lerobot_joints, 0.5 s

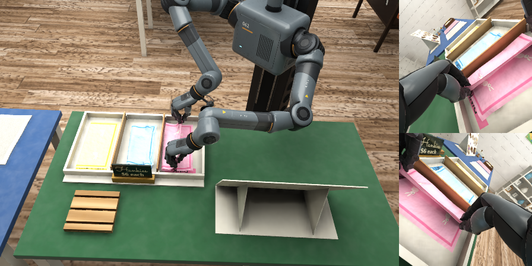R joints 107 36 -114 115 66 -79 143, 541 -33 862, 5 -3 -100, 79 -61 5, 0, tips 17 38 124, 24 50 125, 6 48 125, -13 47 121. L joints 50 39 -41 82 67 -61 -10, 692 113 859, 2 -2 -100, -67 75 -3, 0, tips 16 -41 122, 24 -54 125, 6 -53 124, -13 -49 121. Torso joints 590. Base. Camera 1172 669 1825, -49 -46 -74, -71 70 4
{"right_j1.pos": 106.7, "right_j2.pos": 36.2, "right_j3.pos": -114.3, "right_j4.pos": 115.0, "right_j5.pos": 66.1, "right_j6.pos": -79.3, "right_j7.pos": 143.4, "right_grip.pos": 0, "right_thumb_x.pos": 17.1, "right_thumb_y.pos": 38.0, "right_thumb_z.pos": 124.4, "right_index_x.pos": 23.7, "right_index_y.pos": 49.7, "right_index_z.pos": 124.6, "right_middle_x.pos": 5.6, "right_middle_y.pos": 48.2, "right_middle_z.pos": 125.2, "right_ring_x.pos": -12.6, "right_ring_y.pos": 47.1, "right_ring_z.pos": 121.2, "left_j1.pos": 50.1, "left_j2.pos": 39.1, "left_j3.pos": -40.6, "left_j4.pos": 82.2, "left_j5.pos": 66.8, "left_j6.pos": -61.1, "left_j7.pos": -10.1, "left_grip.pos": 0, "left_thumb_x.pos": 16.3, "left_thumb_y.pos": -41.1, "left_thumb_z.pos": 122.5, "left_index_x.pos": 24.1, "left_index_y.pos": -54.2, "left_index_z.pos": 124.7, "left_middle_x.pos": 5.6, "left_middle_y.pos": -53.1, "left_middle_z.pos": 123.7, "left_ring_x.pos": -12.7, "left_ring_y.pos": -49.0, "left_ring_z.pos": 121.1, "t1.pos": 590.0, "forward.pos": 0.0, "left.pos": 0.0, "turn_left.pos": 0.0}

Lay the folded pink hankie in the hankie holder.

{"right_j1.pos": 104.8, "right_j2.pos": 31.2, "right_j3.pos": -115.2, "right_j4.pos": 114.1, "right_j5.pos": 63.8, "right_j6.pos": -81.5, "right_j7.pos": 148.5, "right_grip.pos": 0, "right_thumb_x.pos": 17.5, "right_thumb_y.pos": 52.3, "right_thumb_z.pos": 119.6, "right_index_x.pos": 22.8, "right_index_y.pos": 41.4, "right_index_z.pos": 121.9, "right_middle_x.pos": 5.6, "right_middle_y.pos": 44.6, "right_middle_z.pos": 123.8, "right_ring_x.pos": -13.1, "right_ring_y.pos": 47.0, "right_ring_z.pos": 121.2, "left_j1.pos": 45.3, "left_j2.pos": 42.1, "left_j3.pos": -40.6, "left_j4.pos": 86.2, "left_j5.pos": 67.2, "left_j6.pos": -56.6, "left_j7.pos": -10.8, "left_grip.pos": 0, "left_thumb_x.pos": 18.0, "left_thumb_y.pos": -48.3, "left_thumb_z.pos": 120.0, "left_index_x.pos": 24.0, "left_index_y.pos": -48.7, "left_index_z.pos": 122.8, "left_middle_x.pos": 5.6, "left_middle_y.pos": -52.1, "left_middle_z.pos": 123.6, "left_ring_x.pos": -13.0, "left_ring_y.pos": -49.7, "left_ring_z.pos": 121.1, "t1.pos": 590.9, "forward.pos": 0.0, "left.pos": 0.0, "turn_left.pos": 0.0}
